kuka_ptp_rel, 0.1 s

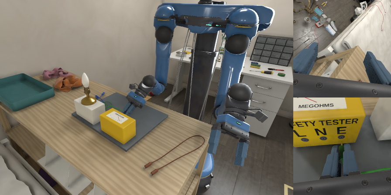R joints -17 -3 129 158 78 10, 538 -161 63, 78 -15 -61, -5 -98 17, 12. L joints 15 22 120 5 -90 -150, 634 346 174, 78 13 -62, 47 -77 44, 94. Torso joints 522. Base. Camera 1088 355 590, -72 -49 -49, -58 82 2

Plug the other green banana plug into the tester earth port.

R: PTP_REL {A1 0.15, A2 0.13, A3 -0.06, A4 0.12, A5 0.01, A6 -0.13}
R: GRIP(0.0)
L: PTP_REL {A1 -0.02, A2 -0.01, A3 0.07, A4 -0.02, A5 -0.04, A6 0.01}
